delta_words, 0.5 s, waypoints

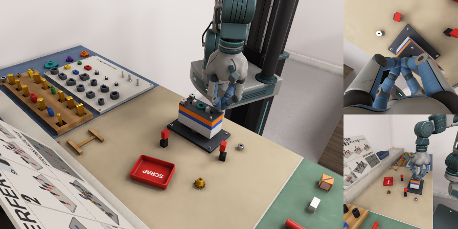R 151 413 614, 0 100 0, -67 0 74, 0, tips 0 -9 156, 10 0 156, 0 10 156, -10 0 156. Base. Camera 537, 2 60 80, 100 -3 0

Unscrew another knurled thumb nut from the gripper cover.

R down 3 near 1 ccw 70t500530479i459500465m500459465r541500465 B500500500
